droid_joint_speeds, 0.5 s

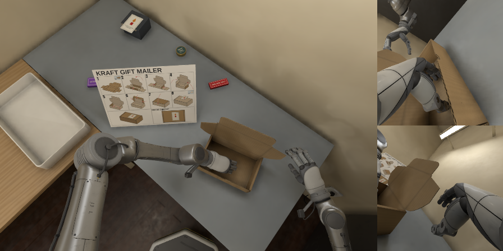R joints 26 39 -30 90 110 -14 -64, 731 -159 135, 56 53 -64, 46 44 77, 59, tips 12 13 134, 25 89 136, 6 89 135, -11 89 131. L joints 67 44 -111 83 -17 4 66, 624 84 19, 31 -2 -95, -5 100 -4, 68, tips 12 -9 134, 25 -93 135, 6 -93 136, -12 -94 131. Torso joints 836. Base. Camera 394 119 1026, 32 16 -93, 42 -91 -2

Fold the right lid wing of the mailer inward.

[0.01, 0.07, -0.15, 0.11, -0.06, 0.17, 0.12, 0.43, 0.000, 0.000, 0.000, 0.000, 0.000, 0.000, 0.000, 0.000, 0.000, 0.000, 0.000, 0.000, 0.00, 0.00, 0.00, 0.00, 0.00, 0.00, 0.00, 0.34, 0.000, 0.000, 0.000, 0.003, -0.003, 0.003, 0.000, 0.000, 0.000, 0.000, 0.000, 0.000, 0.000, 0.000, 0.000, 0.000]
